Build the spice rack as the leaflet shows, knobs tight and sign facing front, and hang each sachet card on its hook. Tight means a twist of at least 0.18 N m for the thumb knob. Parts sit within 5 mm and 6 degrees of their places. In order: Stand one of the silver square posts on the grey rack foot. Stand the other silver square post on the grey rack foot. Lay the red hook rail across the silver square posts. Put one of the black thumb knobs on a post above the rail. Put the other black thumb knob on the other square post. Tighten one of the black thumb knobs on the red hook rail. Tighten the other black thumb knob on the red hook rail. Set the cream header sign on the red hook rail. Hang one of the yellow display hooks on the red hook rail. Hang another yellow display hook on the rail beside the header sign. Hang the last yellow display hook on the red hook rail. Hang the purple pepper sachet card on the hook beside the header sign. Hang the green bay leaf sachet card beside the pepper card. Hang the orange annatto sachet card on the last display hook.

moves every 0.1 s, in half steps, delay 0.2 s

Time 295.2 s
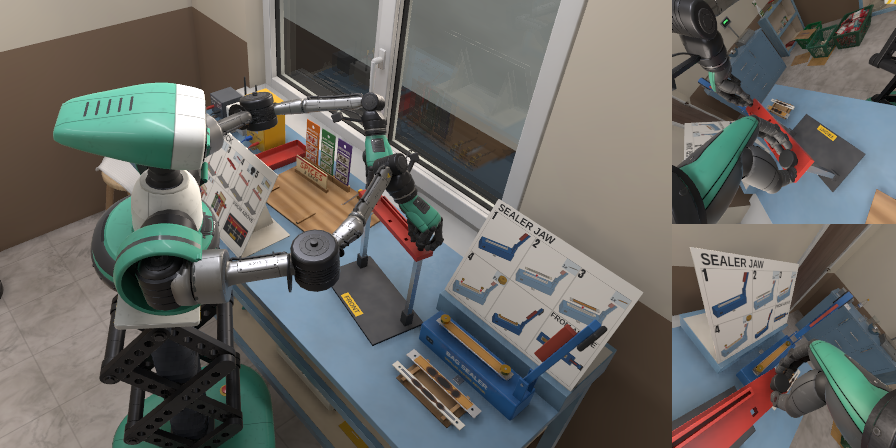C541 R559747519500600500595500468027t515525625i524567626m507567626r490543556l478541551e495706450 L531748573500600501462499592026t514474625i524433625m506432626r490457556l478458551e447718618

R500500498502384500500t500498499i500503499m500503499l500499503 L500502500498384500500r500500501l500500501
R500500498502388500500t500499500r500498507l501498506e491524438 L500502500498388498500t501502500m500499500r500502504l500501504
R502500498502390500500l500499504 L500500500500390498500m500500499r500501503l500501503
R502500500502392500500r500500504 L500500500502390500500i499500500r500502506l501502505
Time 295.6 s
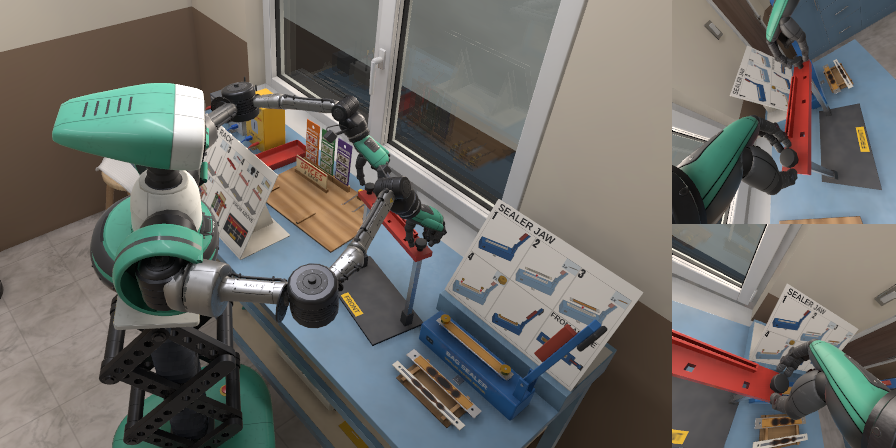C541 R559747519500600499589500547033t515523624i524570625m507571625r490542560l478540554e494710434 L531748573500600500407500536033t514477625i524429625m506428626r490458557l478459552e437715624

R502502500502392500500r500500502l500500502 L500500500502390500500r500501505l500500503
R502502500502396502500r500500502 L502500500502394500500r500500504l500500503
R502502500502402502500 L502500500502402500500r500500502l500500502e564490459
R500500502502410500500r500499502l500500502 L500500500502412502500r500500502
